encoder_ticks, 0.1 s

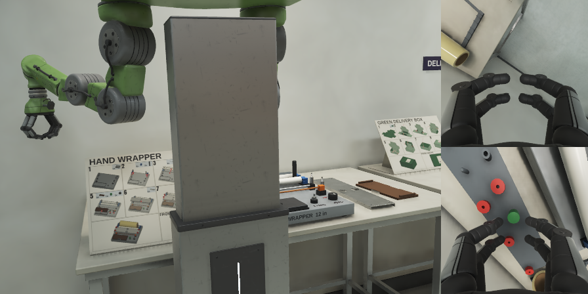R joints 10 17 40 38 140 118 -18, 590 -286 109, -1 -1 -100, -86 52 1, 36, tips 18 -26 147, 18 26 147, -18 26 147, -18 -26 146. L joints 35 16 78 18 120 147 30, 498 492 311, 0 0 -100, -57 82 0, 14, tips 18 15 131, 18 -15 131, -18 -15 130, -18 15 131. Torso joints 846. Base. Camera -947 273 462, 94 -29 -15, -30 -95 -4
2159,2245,2499,2482,3641,3387,1839,36,18,-26,147,18,26,147,-18,26,147,-18,-26,146,2450,2235,2941,2248,3418,3722,2386,14,18,15,131,18,-15,131,-18,-15,130,-18,15,131,846,0,0,2048

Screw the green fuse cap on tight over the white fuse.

2157,2249,2490,2482,3649,3373,1838,37,18,-26,147,18,26,147,-18,26,146,-18,-26,146,2451,2233,2943,2247,3418,3723,2384,14,18,15,131,18,-14,130,-18,-15,130,-18,15,131,846,0,0,2048
